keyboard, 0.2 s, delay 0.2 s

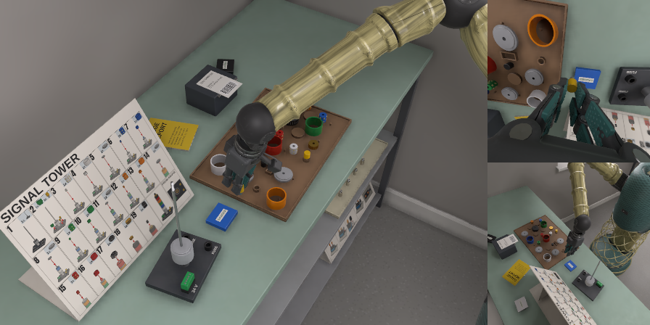R -23 1012 867, -20 97 15, -62 -1 -78, 16. Base. Camera 1122, 0 74 68, 100 0 0

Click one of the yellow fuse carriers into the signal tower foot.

> a22 r3 s36 e3 x7
